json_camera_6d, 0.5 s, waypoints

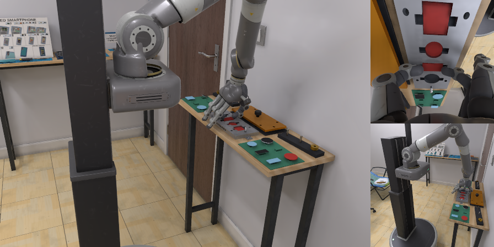R 183 -23 1439, -13 82 56, -91 13 -40, 39, tips 0 -32 158, 30 106 172, 0 31 160, -30 96 176. Base. Camera 1427, 3 -91 -40
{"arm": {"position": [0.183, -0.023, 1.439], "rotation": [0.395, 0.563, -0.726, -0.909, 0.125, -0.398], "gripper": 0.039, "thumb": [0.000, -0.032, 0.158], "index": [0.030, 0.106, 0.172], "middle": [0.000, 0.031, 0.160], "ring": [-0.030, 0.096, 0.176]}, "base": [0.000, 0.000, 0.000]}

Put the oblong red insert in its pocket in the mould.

{"arm": {"position": [0.187, -0.040, 1.425], "rotation": [0.401, 0.559, -0.726, -0.907, 0.134, -0.399], "gripper": 0.049, "thumb": [0.000, -0.037, 0.158], "index": [0.030, 0.114, 0.167], "middle": [0.000, 0.035, 0.160], "ring": [-0.030, 0.108, 0.170]}, "base": [0.000, 0.000, 0.000]}
